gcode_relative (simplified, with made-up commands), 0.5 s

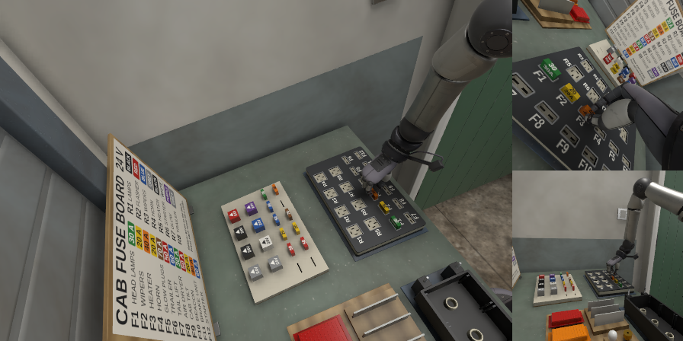R 297 -449 55, 0 0 -100, 100 5 0, 2, tips 13 29 105, 13 49 106, 5 38 54, -9 37 47. Base. Camera 619 -99 737, -7 -64 -77, -93 32 -19

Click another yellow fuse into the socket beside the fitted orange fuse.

G91 G1 X64.7 Y1.2 Z17.3 A0.0 B0.0 C0.0 S10.3
M100 (thumb) -1.1 -5.4 0.2
M100 (index) -1.0 6.0 0.1
M100 (middle) 0.0 -0.9 4.6
M100 (ring) 0.0 -2.4 6.8
